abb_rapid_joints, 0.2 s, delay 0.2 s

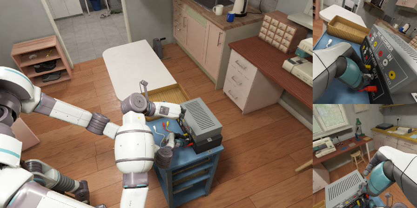R joints 70 38 -56 120 24 -93 119, 725 -73 403, 48 47 -74, 70 -71 0, 12, tips 21 35 153, 23 81 155, 9 54 93. L joints 50 0 -61 66 -28 -97 166, 801 -30 57, 83 4 -56, 8 -100 4, 0, tips 23 -43 153, 24 -71 155, 9 -55 79. Torso joints 555. Base. Camera 455 -670 1113, 20 68 -71, 93 -35 -7
T_ROB_R: MoveAbsJ [69.7,38.1,-55.7,120.0,24.2,-92.9,118.8], vmax, fine, tool0;
T_ROB_R: g_MoveTo 12.2;
T_ROB_R: Set_thumb [21.0,34.9,152.9];
T_ROB_R: Set_index [23.0,80.8,154.5];
T_ROB_R: Set_middle [8.7,54.2,92.9];
T_ROB_L: MoveAbsJ [49.6,0.2,-60.9,66.1,-27.7,-97.0,165.6], vmax, fine, tool0;
T_ROB_L: g_MoveTo 0.0;
T_ROB_L: Set_thumb [22.9,-42.8,153.1];
T_ROB_L: Set_index [24.2,-70.7,155.2];
T_ROB_L: Set_middle [9.0,-55.5,78.8];
Set_torso [555.0];
Set_base [0.0,0.0,0.0];

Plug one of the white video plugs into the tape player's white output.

T_ROB_R: MoveAbsJ [69.7,38.1,-55.7,119.9,24.3,-92.8,118.8], vmax, fine, tool0;
T_ROB_R: g_MoveTo 12.4;
T_ROB_R: Set_thumb [21.1,34.7,152.9];
T_ROB_R: Set_index [22.5,80.8,154.4];
T_ROB_R: Set_middle [8.0,54.1,92.2];
T_ROB_L: MoveAbsJ [49.9,-0.2,-60.7,65.0,-27.7,-96.6,165.9], vmax, fine, tool0;
T_ROB_L: Set_thumb [25.8,-60.0,147.0];
T_ROB_L: Set_index [27.3,-52.5,148.1];
T_ROB_L: Set_middle [9.0,-55.5,78.7];
Set_base [0.1,0.0,0.0];
